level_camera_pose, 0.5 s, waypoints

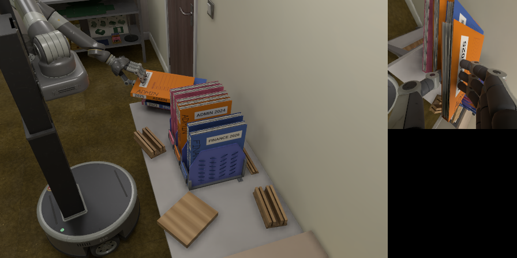R -294 1018 1534, 79 61 -10, 60 -80 -8, 31, tips 0 -30 175, 30 25 177, 0 25 178, -30 25 178. Base. Camera 1181, 1 67 74, 100 -1 0
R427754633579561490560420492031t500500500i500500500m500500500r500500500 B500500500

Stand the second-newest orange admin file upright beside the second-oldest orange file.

R429727633569572491571430491010t500514496i500492498m500493498r500491498
